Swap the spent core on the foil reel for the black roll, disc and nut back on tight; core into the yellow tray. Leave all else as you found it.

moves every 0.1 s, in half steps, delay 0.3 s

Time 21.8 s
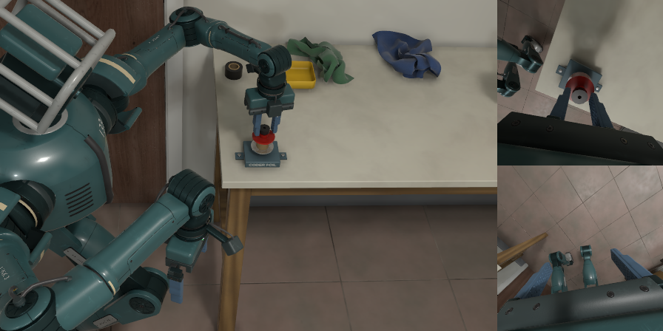C545 R492754432500600500469500405110e441711377 L530781561500600501597500523035e480742613

Re499500502 L500500500500616500500e499494502
L500500500502616501500
L500498500501614503500
L500500500501614503500
L500502500499614502500
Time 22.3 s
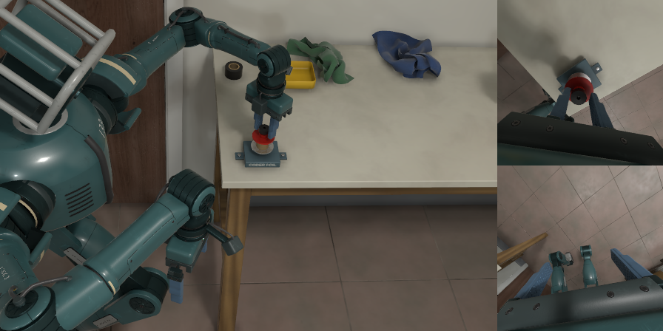C545 R492754432501600500469500405110e441711377 L530781561500600500565500424035e479742613

L500500500499616502500
L500500500500616500500
L500500500500614500500
L500500500501614503500
Re499500502 L500500500501616503500e500494500
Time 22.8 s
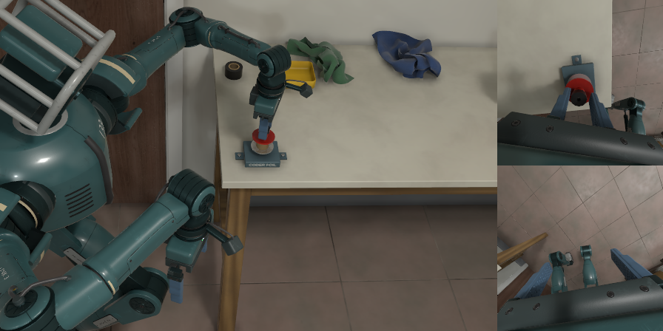C545 R492754432501600500469500405110e441711377 L530781561500600500462500407035e479742613

L500500500500616500500
L500498500500614500500
L500502500501614503500
L502500501499614502500
L500500500499616502500
